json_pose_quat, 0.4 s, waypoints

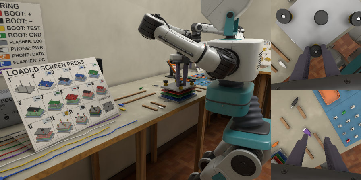R 341 -303 146, 0 0 -100, -78 -63 0, 40. L 285 48 102, 0 0 -100, -67 -75 0, 27. Base. Camera -136 1072 390, 56 -78 -28, -82 -58 -1
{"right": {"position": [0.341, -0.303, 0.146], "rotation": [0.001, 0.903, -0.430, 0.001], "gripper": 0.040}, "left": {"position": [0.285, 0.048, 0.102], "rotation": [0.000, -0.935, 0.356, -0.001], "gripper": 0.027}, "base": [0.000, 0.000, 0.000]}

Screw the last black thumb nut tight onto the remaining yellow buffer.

{"right": {"position": [0.341, -0.304, 0.146]}, "left": {"rotation": [0.000, -0.865, 0.502, -0.001], "gripper": 0.020}}
